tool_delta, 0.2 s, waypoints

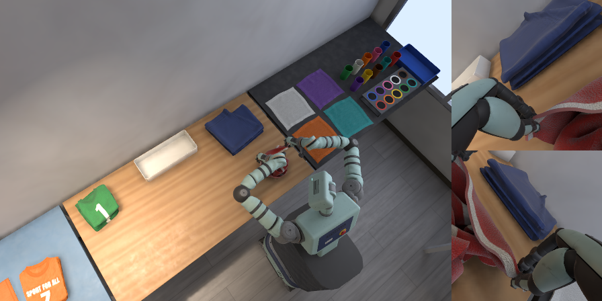R 483 1807 820, -8 99 6, -80 -10 59, 2, tips 11 27 105, 18 41 105, 3 43 106. L 314 1803 708, 2 100 -1, 82 -2 -57, 0, tips 12 -34 104, 18 -41 105, 3 -42 106. Base. Camera 2662, 5 92 39, 100 -5 0

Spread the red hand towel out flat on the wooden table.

R500503470500501495498t506541477i497475485m501486492 L486498470504501510500t506464478i497524485m502513492 B500499500
